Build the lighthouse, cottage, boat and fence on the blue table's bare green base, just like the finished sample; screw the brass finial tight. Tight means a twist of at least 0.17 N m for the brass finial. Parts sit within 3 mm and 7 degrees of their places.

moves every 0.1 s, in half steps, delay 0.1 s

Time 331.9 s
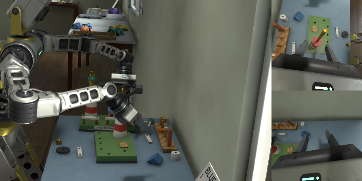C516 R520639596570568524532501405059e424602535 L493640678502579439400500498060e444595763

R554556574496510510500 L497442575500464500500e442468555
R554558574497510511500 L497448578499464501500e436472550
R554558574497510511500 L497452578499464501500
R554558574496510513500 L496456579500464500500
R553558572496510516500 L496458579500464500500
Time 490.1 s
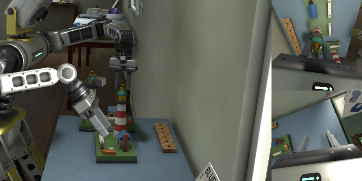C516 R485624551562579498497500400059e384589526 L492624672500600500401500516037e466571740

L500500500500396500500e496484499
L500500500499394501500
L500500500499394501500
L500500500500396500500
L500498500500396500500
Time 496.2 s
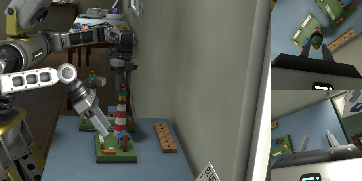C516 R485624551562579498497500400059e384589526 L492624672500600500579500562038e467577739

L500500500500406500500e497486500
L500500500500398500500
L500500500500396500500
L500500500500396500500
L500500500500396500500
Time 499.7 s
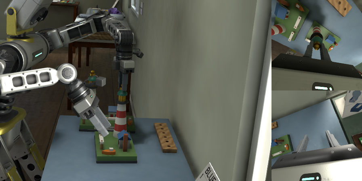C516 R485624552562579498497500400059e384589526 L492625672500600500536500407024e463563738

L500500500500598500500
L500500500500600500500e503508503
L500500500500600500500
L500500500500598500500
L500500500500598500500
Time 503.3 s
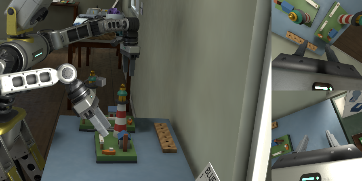C516 R485624551562579498497500400059e384589526 L498615702500600499456501590060e454573759

L516534601501466501500
L515534597500468500500
L515530589501472499500
L510522568501478499500
L507514545500484500500
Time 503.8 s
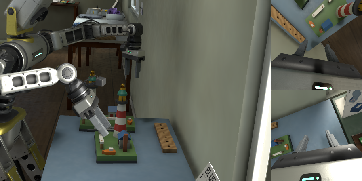C516 R485624552562579498497500400059e384589526 L502624729500600500431500573060e444580770

L505506524
hold
L500500500
hold
hold
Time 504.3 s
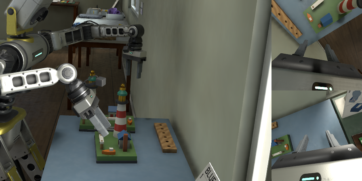C516 R485624551562579498497500400059e384589526 L503626735500600499426500567060e442581772

hold
L500500500
hold
hold
hold
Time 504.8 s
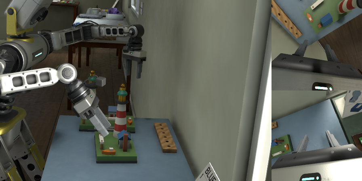C516 R485624552562579498497500400059e384589526 L503626735500600500426500568060e441581772

done
